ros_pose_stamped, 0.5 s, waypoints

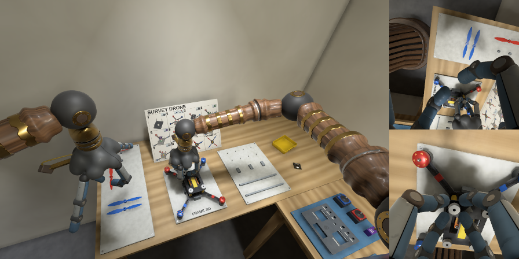R 614 4 86, 0 0 -100, -57 -82 0, 29, tips 0 -24 178, 25 0 179, 0 25 179, -25 -1 178. L 495 293 320, 0 0 -100, 54 84 0, 24, tips 0 22 163, 145 0 159, 0 -22 163, -146 0 158. Base. Camera 116 170 852, 68 -28 -68, -33 -94 6
right_pose: {position: {x: 0.6142, y: 0.0037, z: 0.0863}, orientation: {x: 0.955, y: -0.298, z: 0.001, w: 0.002}}
right_gripper: {position: 0.0295}
right_thumb: {thumb_x: 0.0000, thumb_y: -0.0245, thumb_z: 0.1785}
right_index: {index_x: 0.0251, index_y: -0.0001, index_z: 0.1791}
right_middle: {middle_x: 0.0002, middle_y: 0.0246, middle_z: 0.1792}
right_ring: {ring_x: -0.0247, ring_y: -0.0005, ring_z: 0.1783}
left_pose: {position: {x: 0.4947, y: 0.2930, z: 0.3201}, orientation: {x: -0.282, y: -0.959, z: -0.001, w: 0.001}}
left_gripper: {position: 0.0239}
left_thumb: {thumb_x: 0.0000, thumb_y: 0.0218, thumb_z: 0.1630}
left_index: {index_x: 0.1450, index_y: 0.0001, index_z: 0.1585}
left_middle: {middle_x: 0.0000, middle_y: -0.0218, middle_z: 0.1628}
left_ring: {ring_x: -0.1458, ring_y: 0.0000, ring_z: 0.1577}
base: {forward: 0.0000, left: 0.0000, turn_left: 0.000}

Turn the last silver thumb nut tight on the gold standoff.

right_pose: {position: {x: 0.6144, y: 0.0031, z: 0.0867}, orientation: {x: 0.957, y: -0.289, z: 0.000, w: 0.003}}
right_gripper: {position: 0.0023}
right_thumb: {thumb_x: 0.0000, thumb_y: -0.0146, thumb_z: 0.1793}
right_index: {index_x: 0.0142, index_y: -0.0001, index_z: 0.1794}
right_middle: {middle_x: 0.0002, middle_y: 0.0136, middle_z: 0.1793}
right_ring: {ring_x: -0.0154, ring_y: 0.0002, ring_z: 0.1792}
left_pose: {position: {x: 0.4948, y: 0.2932, z: 0.3200}, orientation: {x: -0.282, y: -0.959, z: -0.002, w: 0.001}}
left_thumb: {thumb_x: 0.0000, thumb_y: 0.0226, thumb_z: 0.1631}
left_index: {index_x: 0.1458, index_y: -0.0007, index_z: 0.1575}
left_middle: {middle_x: 0.0000, middle_y: -0.0211, middle_z: 0.1631}
left_ring: {ring_x: -0.1457, ring_y: 0.0000, ring_z: 0.1578}
base: {forward: 0.0000, left: 0.0001, turn_left: 0.000}
